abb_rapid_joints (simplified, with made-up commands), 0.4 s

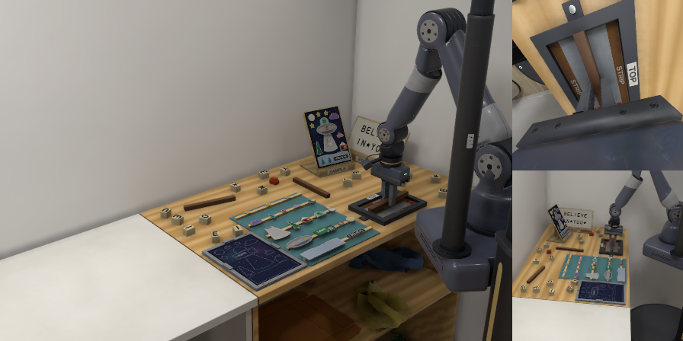R joints -34 42 110 -5 28 92, 360 192 28, 3 -3 -100, 81 58 1, 15. Torso joints 516. Base. Camera -1289 672 844, 92 -4 -39, -5 -100 -1
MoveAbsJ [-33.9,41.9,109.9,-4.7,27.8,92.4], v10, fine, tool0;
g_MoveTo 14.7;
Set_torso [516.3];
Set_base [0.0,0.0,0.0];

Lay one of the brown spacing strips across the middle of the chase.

MoveAbsJ [-32.1,43.3,109.5,0.9,27.0,85.6], v60, fine, tool0;
g_MoveTo 10.1;
